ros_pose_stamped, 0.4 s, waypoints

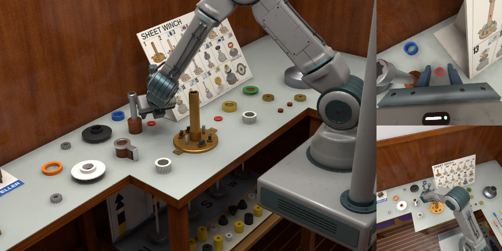R 621 147 40, 62 -32 -72, -46 -89 0, 39. Base. Camera -462 1132 806, 60 -64 -49, -74 -67 -4
pose: {position: {x: 0.6213, y: 0.1468, z: 0.0400}, orientation: {x: 0.901, y: -0.221, z: 0.364, w: 0.089}}
gripper: {position: 0.0395}
base: {forward: 0.0000, left: 0.0000, turn_left: 0.000}

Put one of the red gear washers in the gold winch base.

pose: {position: {x: 0.6240, y: 0.1458, z: 0.0164}, orientation: {x: 0.900, y: -0.221, z: 0.365, w: 0.089}}
